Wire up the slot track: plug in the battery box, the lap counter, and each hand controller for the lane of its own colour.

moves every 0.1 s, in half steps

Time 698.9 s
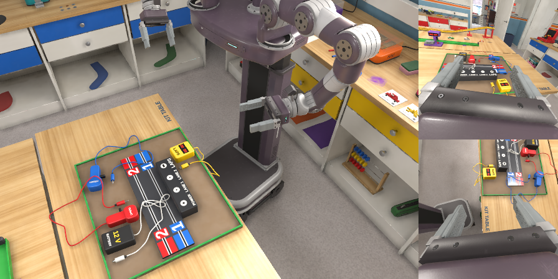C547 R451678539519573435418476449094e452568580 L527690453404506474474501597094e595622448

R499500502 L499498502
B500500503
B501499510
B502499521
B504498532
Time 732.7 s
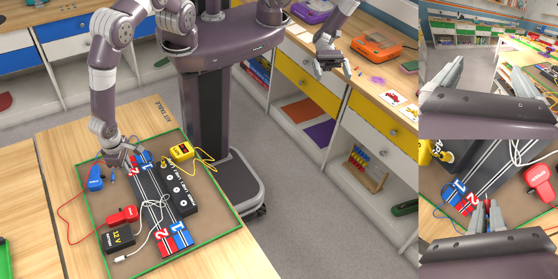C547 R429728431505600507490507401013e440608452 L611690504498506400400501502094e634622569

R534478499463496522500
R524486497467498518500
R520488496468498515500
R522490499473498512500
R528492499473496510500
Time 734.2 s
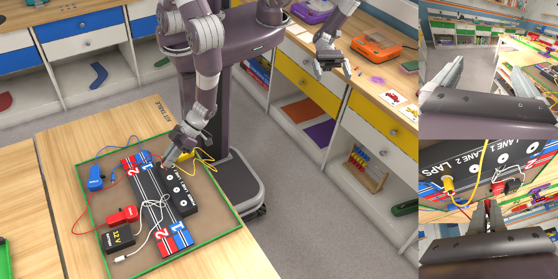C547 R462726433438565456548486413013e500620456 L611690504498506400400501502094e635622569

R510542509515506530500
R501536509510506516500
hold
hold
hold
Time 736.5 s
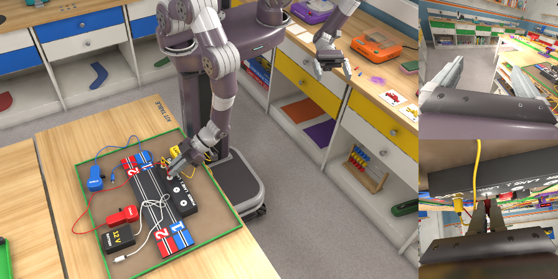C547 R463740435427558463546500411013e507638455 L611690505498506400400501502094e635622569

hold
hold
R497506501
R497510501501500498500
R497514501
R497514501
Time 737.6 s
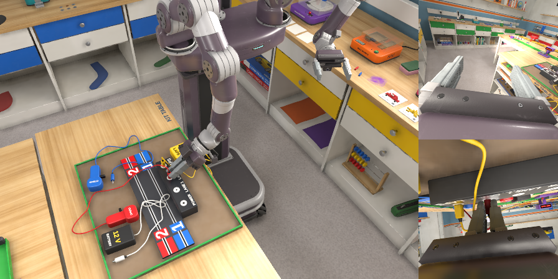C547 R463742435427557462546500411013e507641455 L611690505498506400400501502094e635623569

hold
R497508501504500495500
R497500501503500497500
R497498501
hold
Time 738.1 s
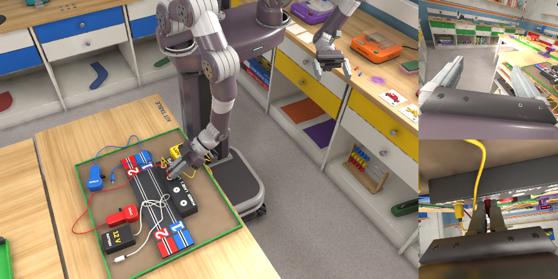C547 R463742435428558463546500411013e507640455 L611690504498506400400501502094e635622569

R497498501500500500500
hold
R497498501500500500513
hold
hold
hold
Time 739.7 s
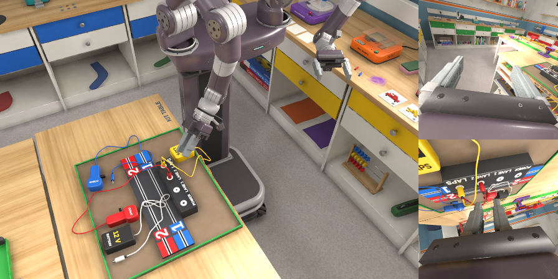C547 R474723444454571446562482424023e510617468 L611690505498506400400501502094e635622569

R449486525518520451500
R455492521516534451500
R460494518511542449497e379446489 Le500498500
R459494516508546450500e381458503
R453496514506550451500e382466507 Le498500499
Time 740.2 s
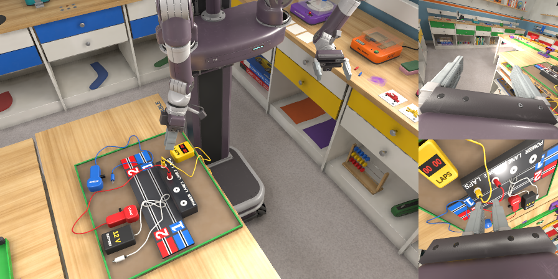C547 R462721449478592467520471406020e477600464 L611690505498506400400501502094e635622569

R436498517510552457500e380474511
R422500520517550461500e385480517
R425502522531540470500
R439504524544528477500
R458502518542516480500
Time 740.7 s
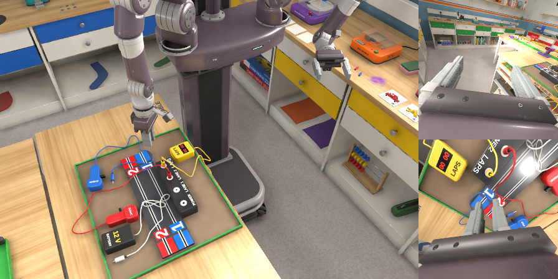C547 R443721455499600497479497402020e451595466 L611690505498506400400501502094e635622569

R473502512538510481500
R476504509535510478500
R461506515539512473500
R448508517535520470500
R443512513519534468500
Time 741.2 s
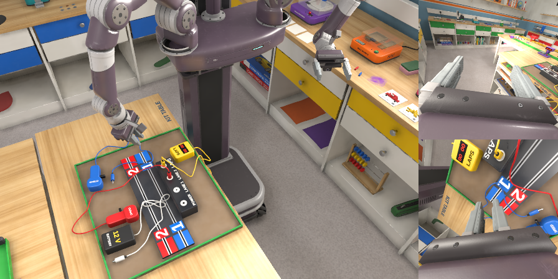C547 R433723459525593526469534411020e436603461 L611690504498506400400501502094e635622569

R444514505501548471500
R454514499490554473500
R463514496482554477500
R466514493477554482500
R465512491473554487500
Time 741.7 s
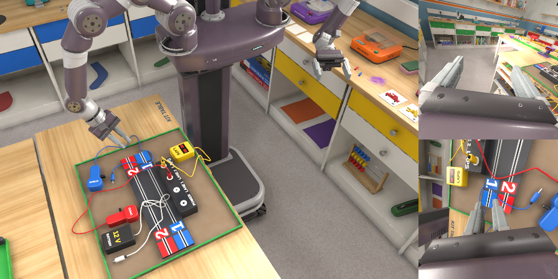C547 R421727459552585494437534430020e416614474 L610690505498506400400501502094e635622569

R466514489472552491500
R464518488472552495500
R461522489472552501500
R460526489472552510500
R458534486475548519500e474522535 Le498500499
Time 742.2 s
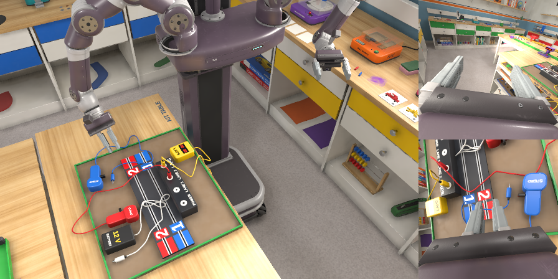C547 R410732456538577449410518461020e410622490 L610690505498506400400501502094e635622569

R463542486481542525500e481524519
R474548483490530524500
R485544480494518519500
R498526487498508512500
R504510495
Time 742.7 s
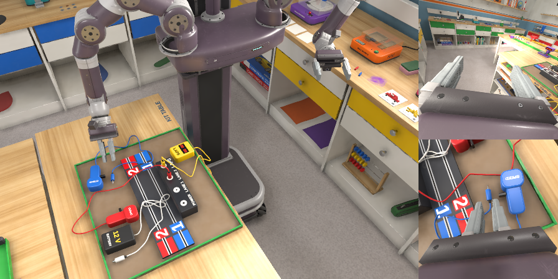C547 R405742452514576437402500479020e409630492 L610690505498506400400501502094e634622569

hold
hold
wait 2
R503500499
R504500499
hold
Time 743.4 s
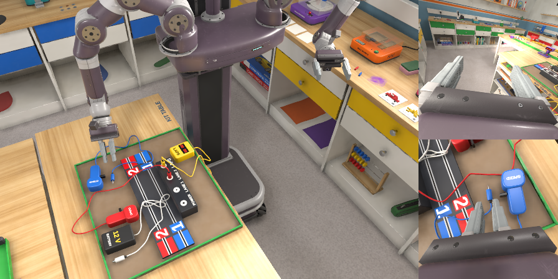C547 R406742452514577437402500478020e410630491 L610690505498506400400501502094e634622569

R503498499
hold
hold
R500506494
R499516485500498500500
R501522473
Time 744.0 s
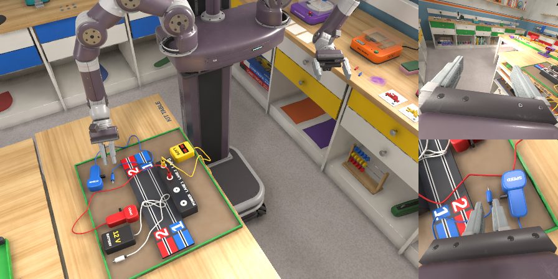C547 R406744449514577437403500478020e410632490 L610690505498506400400501502094e634622569

R506526462
R508528463
R508528471
R505524485
R502520494
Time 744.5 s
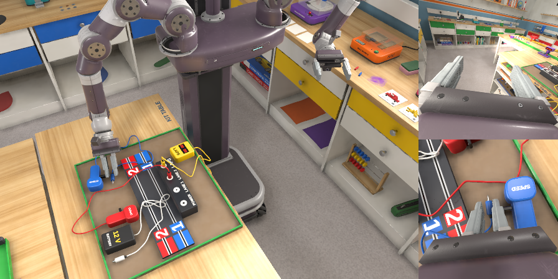C547 R407752442515577437403500477020e412640484 L610690505498506400400501502094e634622569

R500516500
R500512500
R500506500
hold
hold
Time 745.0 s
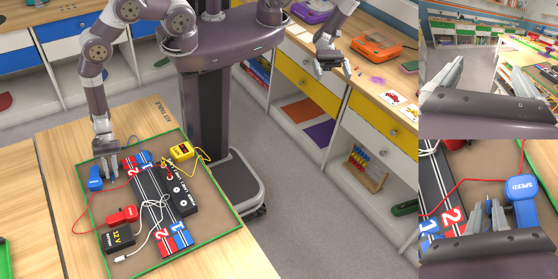C547 R407753442514576437403500477020e412642484 L611690505498506400400501502094e634622569

R500504500500500500481
hold
hold
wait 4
R502496501
R502482501
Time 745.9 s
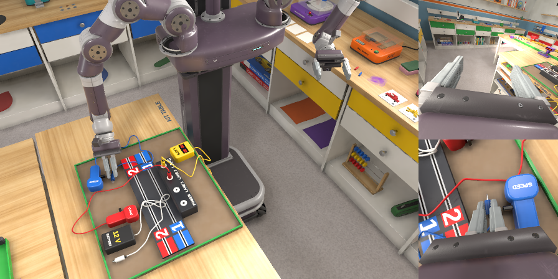C547 R407753442514576437403500477013e412642484 L610690505498506400400501502094e634622569

R505454497504496495500
R511430497506488489500
R520424498509474484500
R528436499518462478500
R531450502525452481500
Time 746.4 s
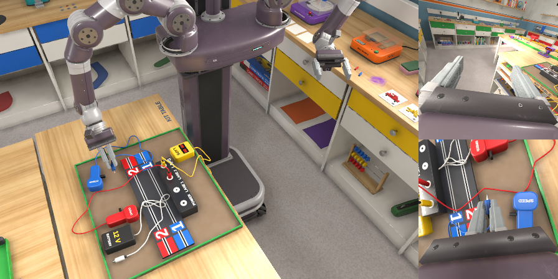C547 R411738442532579447408512462013e410626480 L611690505498506400400501502094e634622569

R532460504528446490500
R530464504527444501500
R528468503527444509500
R528472505527444515500
R528474505527446521500
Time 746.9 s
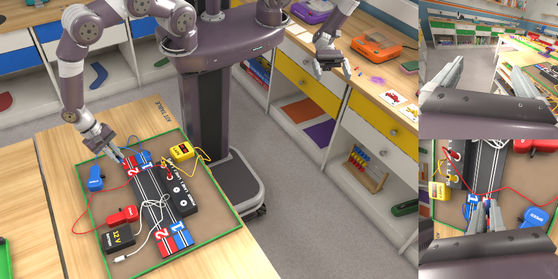C547 R420728443544589493439525425013e415615465 L610690505498506400400501502094e634622569

R527474501523446525500
R530476497518444527500
R539474492511444529500
R551472485503444530500
R558474479486452529500
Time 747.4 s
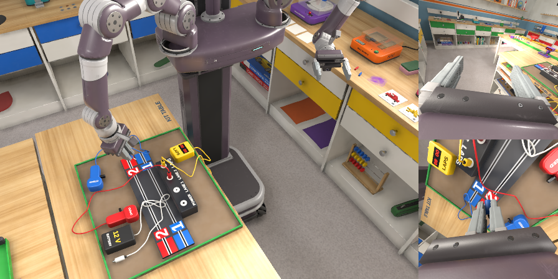C547 R431722440514597518476521405013e434603451 L610690504498506400400501502094e634622569

R557480475468464527500
R545486477463478522500
R529490482468488515500
R517494487471490511500
R515496486473492512500
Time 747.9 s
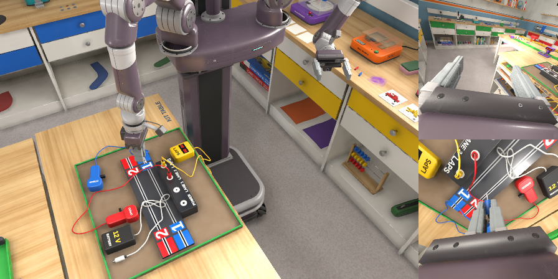C547 R440719434495599489492489401013e448594453 L611690505498506400400501502094e634622569

R530496478466486514500
R547494473456480517500
R561496470456474525500
R566498467461470534500
R561502470472468546500
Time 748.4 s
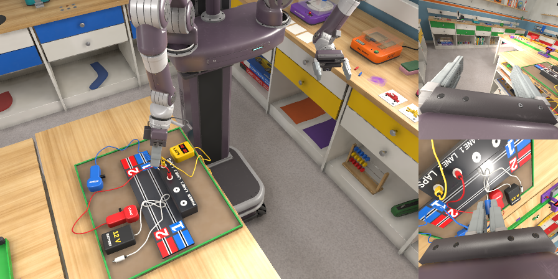C547 R455718426479586454520457412013e464598452 L611690505498506400400501502094e634622569

R555508474484468554500
R550516477499474561500
R545522479509482562500
R540532486518496559500
R534542492525508551500
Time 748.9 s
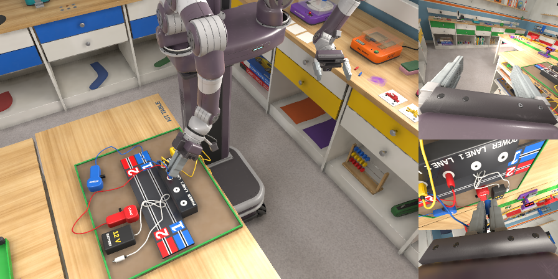C547 R468724421445569453551483416013e498614447 L611690504498506400400501502094e634622569

R523550501524512535500e563572502 Le502500501
R509552505518512521500
R501534504510510508500
R497512501
R497502501
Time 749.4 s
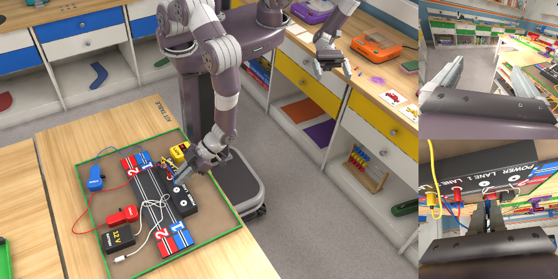C547 R471733421432565465546500411013e508627446 L611690504498506400400501502094e634622569

hold
hold
hold
R496498501
R493498502
hold
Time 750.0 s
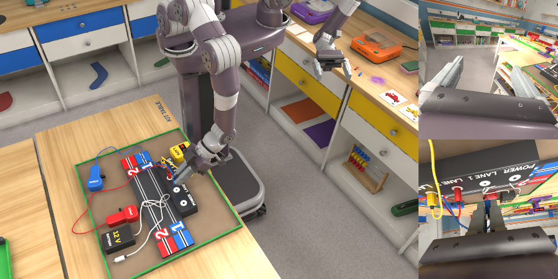C547 R470733421432565465546500411013e507627446 L611690504498506400400501502094e634622569

hold
hold
R499512502
R499522502
R499522502502498501500
R499516502
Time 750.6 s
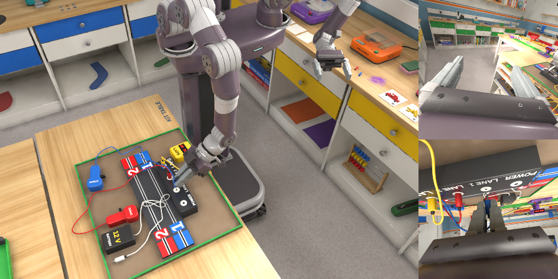C547 R470737421432565466546501411013e508631446 L611690504498506400400501502094e634622569

R497512501500500500500
R497508501
R497508501
R498506499
R498504499
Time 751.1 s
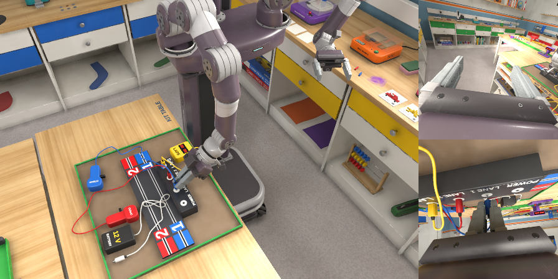C547 R470740421432565466546501411013e508634446 L611690504498506400400501502094e634622569

hold
hold
R497506501
R497512501
R498514499501500498500
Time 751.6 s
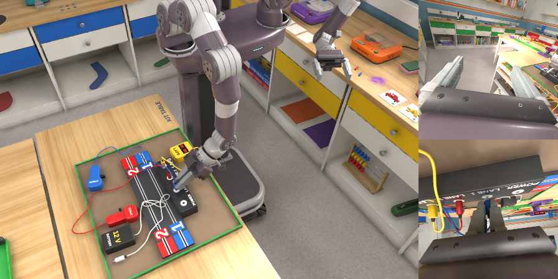C547 R470741422432564465546501411013e508635446 L611690505498506400400501502094e634622569

R496514499501500496500
R496516499
R496518501
R496516501
R496516501
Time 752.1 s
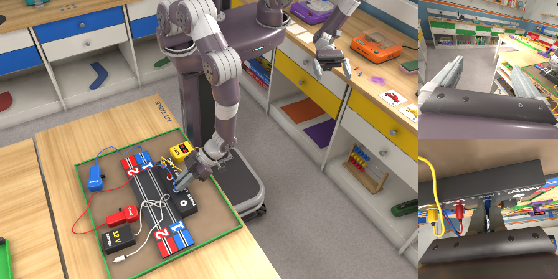C547 R470742421432564465546500411012e508637446 L611690505498506400400501502094e634622569

R496516501504500495500
hold
hold
R497506501503500497500
R497498501
R497498501503500499500
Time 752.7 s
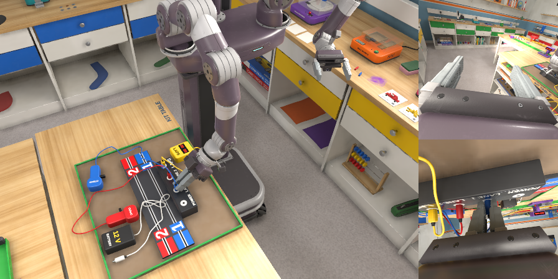C547 R470742421432564465546500411012e508636446 L611690505498506400400501502094e634622569

hold
R497498501
hold
R497498501500500500514
hold
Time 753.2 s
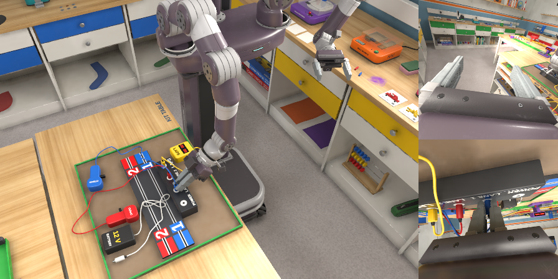C547 R470742421432565466546501411021e508636446 L611690504498506400400501502094e634622569

hold
hold
R499498502
R507490504
R520478511
R541456524
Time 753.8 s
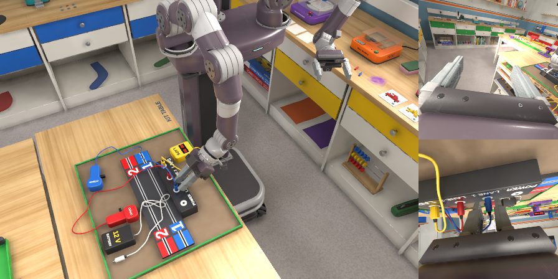C547 R473740422432565466546501411026e510634447 L611690504498506400400501502094e634622569

R557436532496502499500
R549422518486514491500
R526420498477528482495
R494438475468544477500
R470460456462554475500
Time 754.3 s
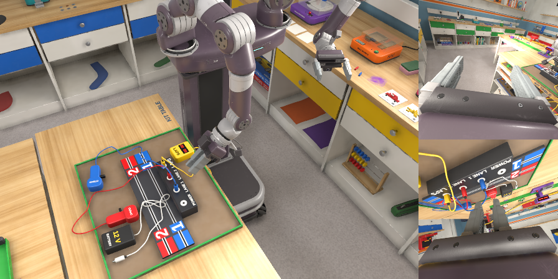C547 R482722424433567467528481406021e514615452 L611690505498506400400501502094e634622569

R460476449460558474500
R459484451459560476500
R461490453458558475500
R463496452455556477500
R463498454454556479500
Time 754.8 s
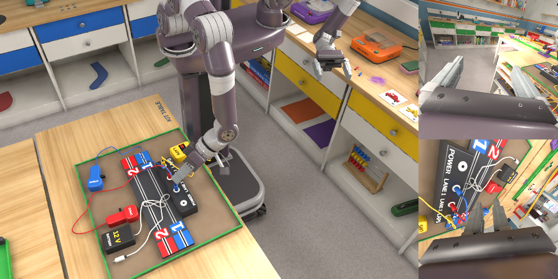C547 R472718411435572477469447421021e501611445 L611690504498506400400501502094e634622569

R463502454454556479500
R463504454453554478500
R463506454453554478500
R463510454453554478500
R463512454453554478500
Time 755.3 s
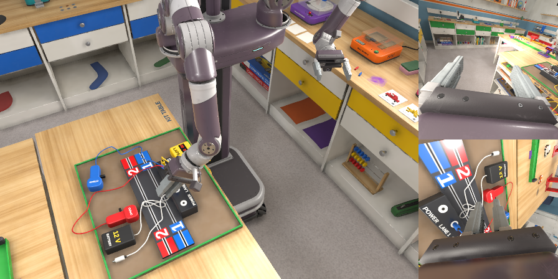C547 R462719398439576478428435476021e490614441 L611690504498506400400501502094e634622569

R463514454452554480500
R463516452452554480500
R461520451453554478500
R459524451451554477500
R458530448450554479500
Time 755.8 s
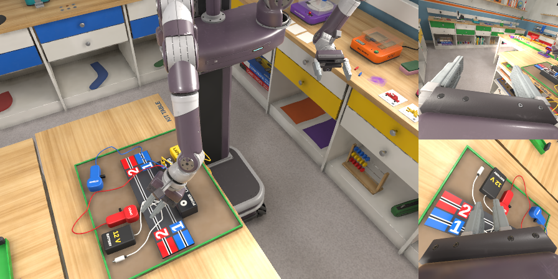C547 R451724384442578475422455543021e481623438 L611690504498506400400501502094e634622569

R458536448450552479500
R456548448452552480500
R454558447454550479500
R459562459465536484500
R465556472478522491500
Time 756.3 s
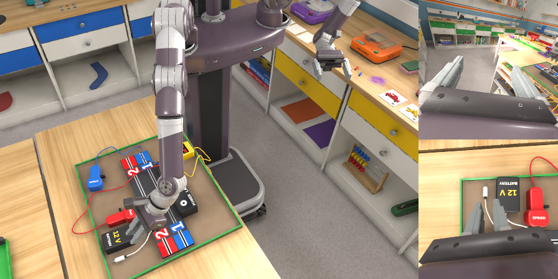C547 R439738371444577470447494585021e473644436 L611690504498507400400501502094e634622569

R481534487487510496500
R495512496
hold
hold
hold
